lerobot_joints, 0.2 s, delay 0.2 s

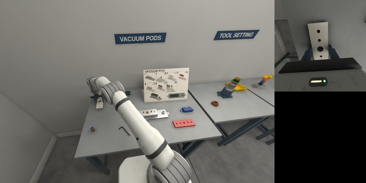R joints -33 63 52 0 64 29, 666 395 17, -1 0 -100, 7 -100 0, 53. Torso joints 513. Base. Camera 7 138 691, 74 -11 -67, -15 -99 0
{"j1.pos": -33.0, "j2.pos": 63.4, "j3.pos": 52.5, "j4.pos": 0.2, "j5.pos": 64.4, "j6.pos": 29.2, "grip.pos": 48, "t1.pos": 512.7, "forward.pos": 0.0, "left.pos": 0.0, "turn_left.pos": 0.0}

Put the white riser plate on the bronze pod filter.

{"j1.pos": -31.5, "j2.pos": 53.2, "j3.pos": 62.8, "j4.pos": 0.1, "j5.pos": 64.3, "j6.pos": 19.8, "grip.pos": 40, "t1.pos": 512.8, "forward.pos": 0.0, "left.pos": 0.0, "turn_left.pos": 0.0}
